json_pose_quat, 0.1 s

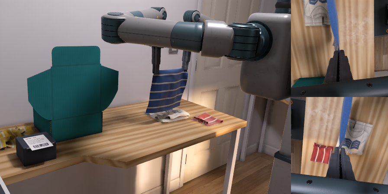R 544 -55 301, 1 6 -100, 100 0 1, 2. L 544 158 300, 0 -6 -100, -100 0 0, 2. Base. Camera -426 1090 547, 71 -64 -27, -66 -75 6
{"right": {"position": [0.544, -0.055, 0.301], "rotation": [0.019, -0.706, -0.708, -0.023], "gripper": 0.002}, "left": {"position": [0.544, 0.158, 0.300], "rotation": [0.021, 0.708, -0.706, 0.023], "gripper": 0.002}, "base": [0.000, 0.000, 0.000]}

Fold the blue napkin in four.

{"right": {"position": [0.548, -0.057, 0.298], "rotation": [0.020, -0.706, -0.707, -0.022], "gripper": 0.003}, "left": {"position": [0.547, 0.157, 0.298], "rotation": [0.021, 0.708, -0.706, 0.022], "gripper": 0.004}, "base": [-0.017, 0.011, 0.000]}
